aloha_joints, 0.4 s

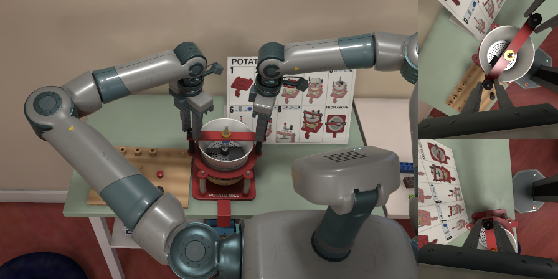R joints 118 5 -105 97 -64 76 10, 519 78 213, 0 0 -100, -96 26 0, 35. L joints 113 54 -100 118 106 -91 18, 513 278 212, 0 0 -100, -71 -70 0, 35. Torso joints 614. Base. Camera -299 214 1131, 65 1 -76, 3 -100 1
[1.974, 0.934, -1.741, 2.063, 1.848, -1.594, 0.318, 0.27, 2.055, 0.095, -1.834, 1.698, -1.110, 1.325, 0.175, 0.27, 0.614, 0.000, 0.000, 0.000]

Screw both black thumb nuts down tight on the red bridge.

[2.041, 0.923, -1.829, 2.064, 1.867, -1.548, 1.357, 0.27, 1.946, 0.116, -1.698, 1.698, -1.212, 1.452, -0.815, 0.27, 0.614, 0.000, 0.000, 0.000]
